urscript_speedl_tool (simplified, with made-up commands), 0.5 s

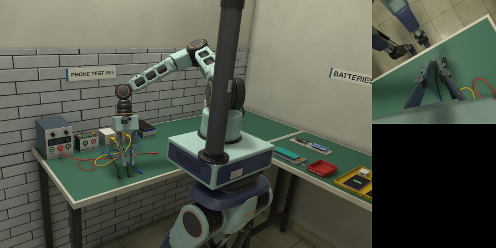R -189 588 1128, 14 94 -30, -91 0 -42, 21. Base. Camera 657, 3 34 94, 100 -8 0

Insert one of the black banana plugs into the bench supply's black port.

speedl(in_tool([-0.031, 0.001, 0.077, 0.00, 0.00, 0.00]), a=5)
rq_move(217)
set_base([0.000, 0.000, 0.000])
